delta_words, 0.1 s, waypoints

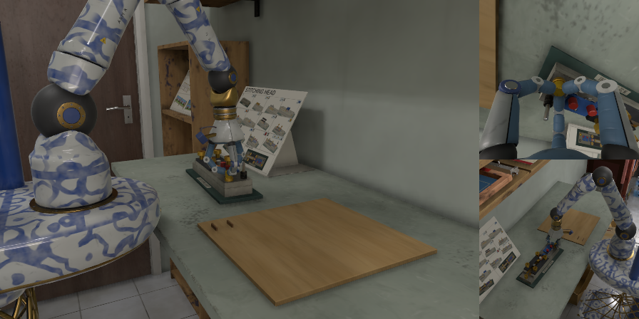R -32 281 978, 4 100 2, -35 0 94, 13, tips 0 -14 132, 12 7 132, -13 7 131. Base. Camera 351, 0 24 97, 100 1 0

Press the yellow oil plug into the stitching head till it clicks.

R down 5 tipaway 0 close 12t500511493i485491487m516491488 B500500500
